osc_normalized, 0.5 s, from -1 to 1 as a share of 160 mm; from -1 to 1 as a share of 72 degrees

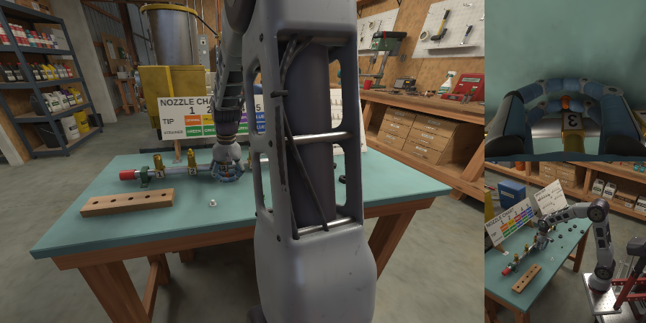R 737 -253 2, 6 -4 -100, 59 81 0, 0, tips 18 -8 131, 18 4 131, -18 12 130, -18 -12 130. Base. Head -47 27. Camera 312 123 366, 61 -65 -46, -73 -68 0

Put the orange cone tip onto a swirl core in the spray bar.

[0.123, 0.216, 0.383, -0.007, -0.017, 0.006, 1.00, 0.000, 0.000, 0.000, 0.000, 0.000, 0.000, 0.000, 0.000, 0.000, 0.000, 0.000, 0.000, 0.000, 0.000, 0.000, 0.000, 0.000]
